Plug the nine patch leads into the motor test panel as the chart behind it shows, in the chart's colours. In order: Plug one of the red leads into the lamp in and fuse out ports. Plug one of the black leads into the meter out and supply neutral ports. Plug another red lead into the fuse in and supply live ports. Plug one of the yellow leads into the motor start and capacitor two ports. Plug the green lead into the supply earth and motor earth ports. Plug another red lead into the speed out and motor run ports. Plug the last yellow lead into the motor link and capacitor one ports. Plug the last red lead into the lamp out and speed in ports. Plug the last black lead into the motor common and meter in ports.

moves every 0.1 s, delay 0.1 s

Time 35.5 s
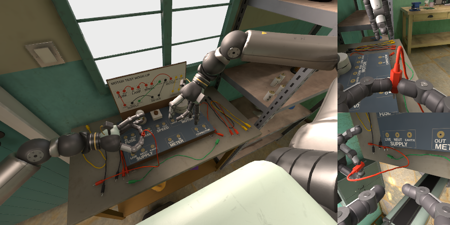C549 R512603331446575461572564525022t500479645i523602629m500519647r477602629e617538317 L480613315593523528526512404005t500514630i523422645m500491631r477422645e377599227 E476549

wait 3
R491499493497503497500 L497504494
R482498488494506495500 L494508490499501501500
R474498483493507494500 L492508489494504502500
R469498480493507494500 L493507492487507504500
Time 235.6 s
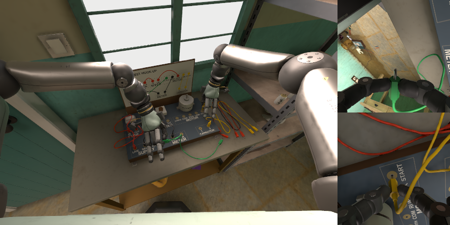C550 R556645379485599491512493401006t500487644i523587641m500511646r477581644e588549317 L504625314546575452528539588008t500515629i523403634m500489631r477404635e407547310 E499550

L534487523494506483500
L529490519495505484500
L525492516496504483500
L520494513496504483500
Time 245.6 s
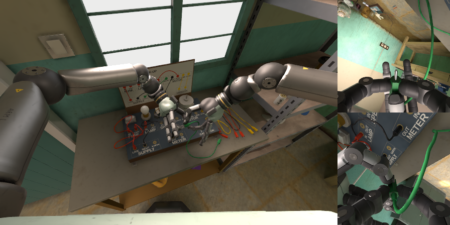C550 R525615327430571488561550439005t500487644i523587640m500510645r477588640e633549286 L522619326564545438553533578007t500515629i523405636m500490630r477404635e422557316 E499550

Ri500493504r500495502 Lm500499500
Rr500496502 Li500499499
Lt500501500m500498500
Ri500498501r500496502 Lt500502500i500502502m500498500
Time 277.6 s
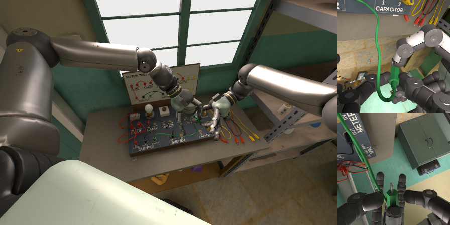C550 R536620332421545458529467410023t500479629i523603629m500519631r477603629e600553288 L535615334562573473577449538005t500513644i523422645m500490647r477421644e418542334 E522550

R518505501500500499500 L500499500
R523506502500502492500 L495496507e498495499
R524508502499504485500 L489494516501500501500
R524510500499506483500 L485495526501500507500
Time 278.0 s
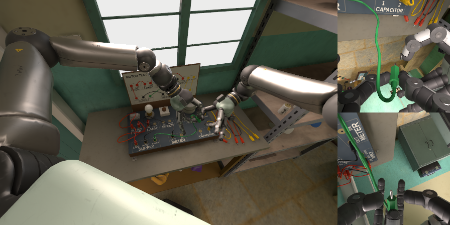C550 R543622333423549459527466410023t500479629i523603629m500519631r477603629e599551288 L534615336562573473577449538005t500513644i523422645m500490647r477421644e417541333 E522550

R525512500500506482500 L484499535501499514500
R528515500500506482500e505492496 L486504543502499518500
R530517501500507482500e506493496 L487511547502499519500
R528518500501507483500 L488524542503498519500
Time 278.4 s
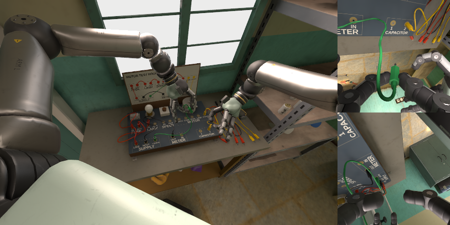C550 R554628335435567464509460409023t500479629i523603629m500519631r477603629e603548286 L527615351549583474584462538005t500513644i523422645m500490647r477421644e425535335 E522550

R527519499501507483500 L489535535503498519500
R525519498501508483500 L492543524503498518500
R525520498502509483500 L495547516504498518500
R525522498503509483500 L498545508505498519500
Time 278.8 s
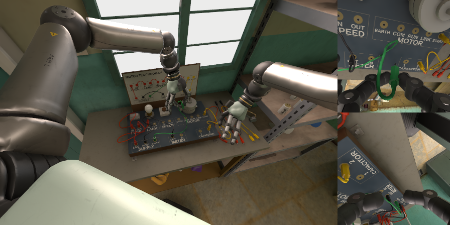C550 R566637335450582471489461409023t500479629i523603629m500519631r477603629e607547283 L522628367526594478591484539005t500513644i523422645m500490647r477421644e444533339 E522550

R524523499503509483500 L501538503505498517500
R521524499504509484500 L501531500503498511500e533523501
R518525498504510484500 L499525499e518522501
R513524498504510484500 L498514499
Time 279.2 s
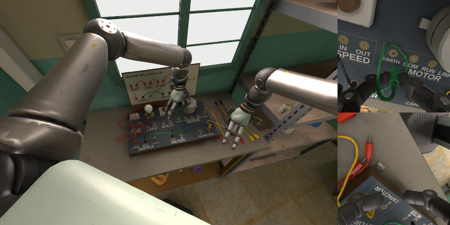C550 R576647336468593481467470410023t500479629i523603629m500519631r477603629e611549280 L521646370504598483591503542005t500513644i523422645m500490647r477421644e462541340 E522550

R509523499505510485500
R506521499506510485500
R505521498506509486500
R504520498504505491500 L500499499
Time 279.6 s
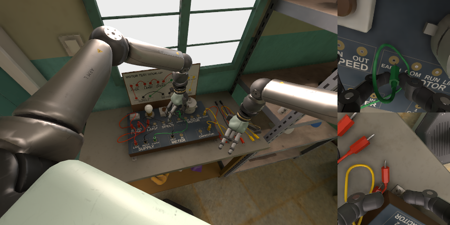C550 R582659336491599492447488416023t500479629i523603629m500519631r477603629e613553279 L521650370504599484591503542005t500513644i523422645m500490647r477421644e463543340 E522550

R502519499
R501512499
R500503499500500500500
hold
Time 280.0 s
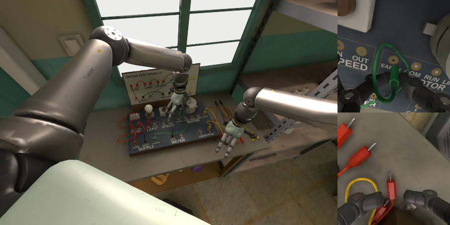C550 R583666336496600494444493417023t500479629i523603629m500519631r477603629e612557280 L521650370504599484591503542005t500513644i523422645m500490647r477421644e463543340 E522550

hold
hold
hold
R500499500 L499499499
L498499499
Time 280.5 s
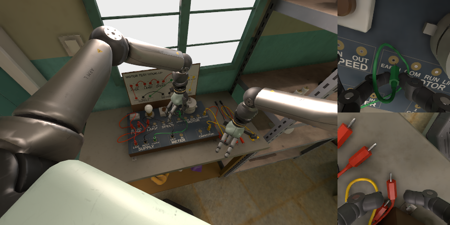C550 R583666336496600494444493417023t500479629i523603629m500519631r477603629e612557280 L521650370504599484591503542005t500513644i523422645m500490647r477421644e463543340 E522550

hold
R499499499
hold
hold
R498503497500501500500 L499502498
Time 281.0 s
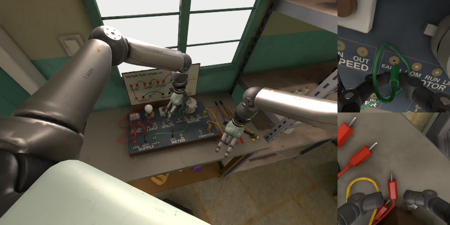C550 R583666336496600494444493417023t500479629i523603629m500519631r477603629e612557280 L520650370504599484591503542005t500513644i523422645m500490647r477421644e463543340 E522550

R496508495 L499505497499500501500
R497511495 L499505497
R499511498 L500501498499500500500
R500509499
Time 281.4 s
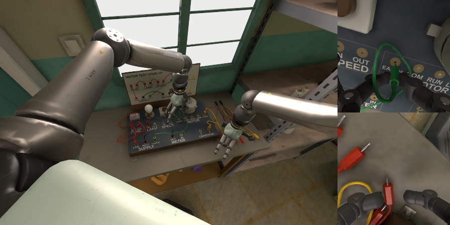C550 R582670335496600494443493418023t500479629i523603629m500519631r477603629e612559280 L520651369503598482591505542005t500513644i523422645m500490647r477421644e464544340 E522550

R499506499
R500503499
hold
hold
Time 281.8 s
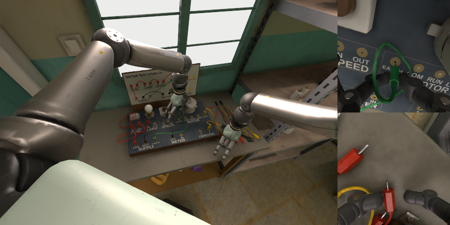C550 R583672335496600494444493418023t500479629i523603629m500519631r477603629e611561280 L520651369503598482591504542005t500513644i523422645m500490647r477421644e464544340 E522550

hold
R500501498 L499502499
R500503498t500502500m500498499 L499506499
Rt500505500m500494499 L499507499
Rm500495500 L499506499
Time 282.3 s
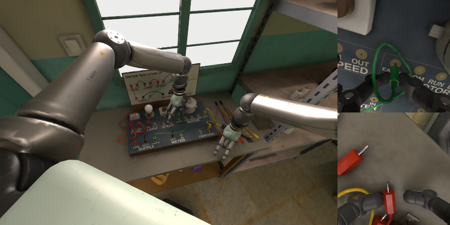C550 R583673335496600495443493418020t500480629i523603629m500518630r477603629e611561280 L520653369503598482591505542005t500513644i523422645m500490646r477421644e465546340 E522550

Rm500495500 L499507499
Rt500503500m500495500 L499509499
Rt500503500m500495500 L499510499
Rt500503500m500495500 L499510499
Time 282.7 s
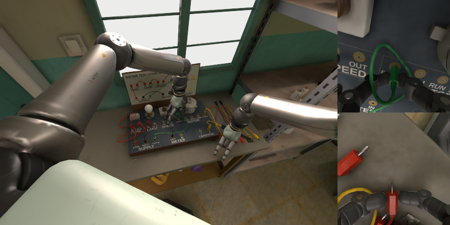C550 R583673335496600495443493418011t500483629i523603629m500512631r477603629e611561281 L520655370504598482591504542005t500513644i523422645m500490646r477421644e465547341 E522550

Rt500501500m500499500 L499513498
Rt500502499i500499501m500497498r500499501 L499514498
Rt500504498i500495505m500494497r500494505 L498513499
Ri500494505
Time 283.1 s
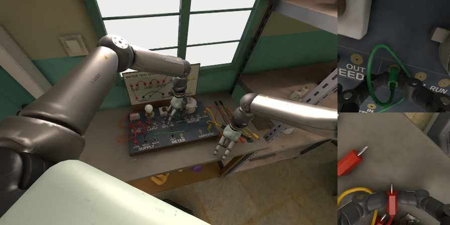C550 R583673336496600495443493418009t500484629i523602629m500511631r477602629e611561281 L521657370504598482591504542005t500512643i523422645m500489646r477421644e466549341 E522550

Ri500494505r500494505
Ri500494505r500494505
Ri500494505r500494505
Rr500493505
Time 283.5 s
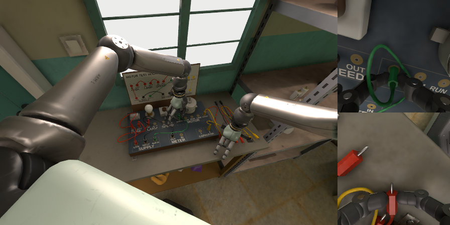C550 R583673336496600495443493418008t500484629i523595636m500510630r477594636e611561281 L521657370504598482591504542005t500512643i523422645m500489646r477421644e466549341 E522550

R499498499i500498501r500497502
R499495499
R500492500m500494497r500499500
R500490501
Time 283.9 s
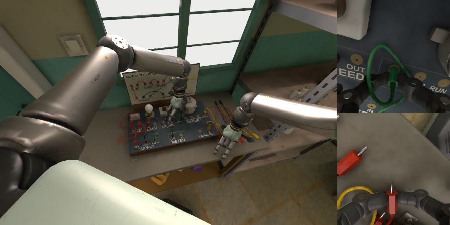C550 R583672335496600494444493418008t500484629i523589640m500510631r477591639e611561281 L520657370504598482591504542005t500512643i523422645m500489646r477421644e466549341 E522550

R499489500r500497502
R499489500r500496502
R500492500
hold
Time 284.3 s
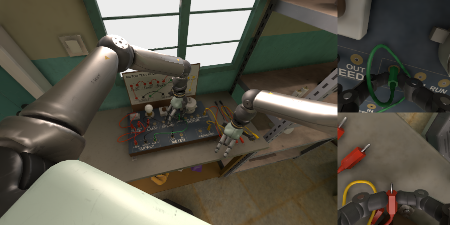C550 R583667335496600494444493418008t500484629i523588641m500510631r477586641e612558281 L520657370504598482591504542005t500512643i523422645m500489646r477421644e466549341 E522550

hold
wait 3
R500501501
hold
hold
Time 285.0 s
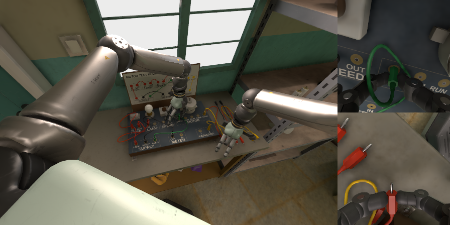C550 R583667336496600494443493418008t500484629i523588641m500510631r477585641e612558281 L520657370504598482591504542005t500512643i523422645m500489646r477421644e466549341 E522550

hold
R502492493i500507495r500503498 L498505498t500477488i500497499m500537476r500499500
R505484485500500501500i500509494r500506496 L498502498t500489495i500488493m500521489r500489495
R508476479501499506500i500509493r500508496 L498502498t500503500i500481488m500500498r500484490
R510470475502498511500r500507496 Lt500509502i500483489m500492501r500481487
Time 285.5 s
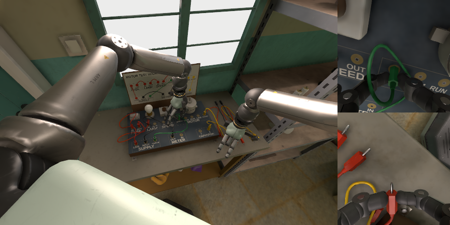C550 R584664332495600494444493418008t500484629i523591639m500510631r477588640e616556277 L520656370503598482591505542005t500512643i523419644m500489646r477418643e466548340 E522550

R511463473503497514500 Lt500509502i500485489m500491501r500486489
R511458471504497515500i500499500r500504497 L499499499t500509502m500491501r500490492
R510455471504497514500i500499501 L499488499t500504500m500497500
R509455473503496514500 L499476499t500501500r500498498
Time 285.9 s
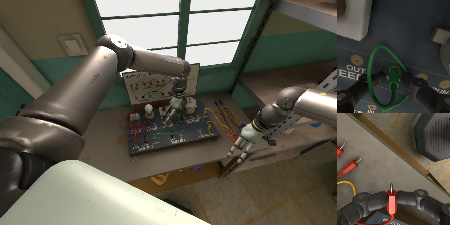C550 R588649321477597499449487415008t500484629i523596634m500510631r477593637e632549259 L520657369503598482591505542022t500520645i523400631m500481647r477400631e465548340 E522550

R508454475503496514500 L499467499t500499500
R508454477503497514500 L499462499m500501500
R507453479504497514500 L499461499
R507451480504497514500 L499463499
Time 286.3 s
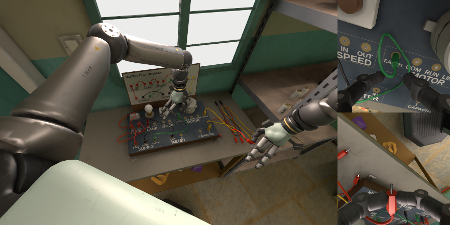C550 R592629311458591502456482412008t500484629i523596635m500510631r477598633e642545238 L520644369504598482591504542023t500521645i523398629m500480646r477398629e462540340 E522550

R506451482504497514500e506490469 L499469499
R505450483504497514500 L499475499
R505451484505497513500 L498487499
R504451484505497513500 L499496499
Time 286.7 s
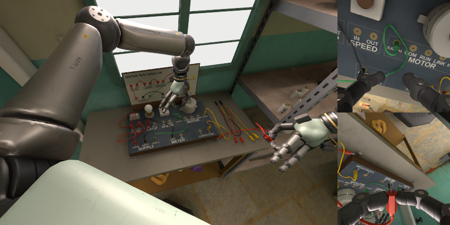C550 R595605303438578507465480409008t500484629i523596635m500510631r477598633e646541219 L520630370504598482591504542023t500521645i523398629m500481646r477398629e460532339 E522550

R504451485505498514500 L499500499
R504451486505498513500
R504449486505498513500
R503450486505498513500e499492486
